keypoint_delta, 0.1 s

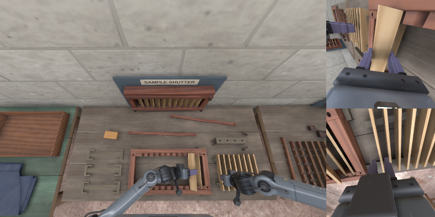R 356 854 -96, 0 100 0, 100 0 0, 23. L 170 871 -64, 77 64 4, -64 77 3, 45. Base. Head 0 69. Camera 943, 0 93 36, 100 0 0

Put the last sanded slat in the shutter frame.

R500500500 L498508503506492493493508497 B500500500
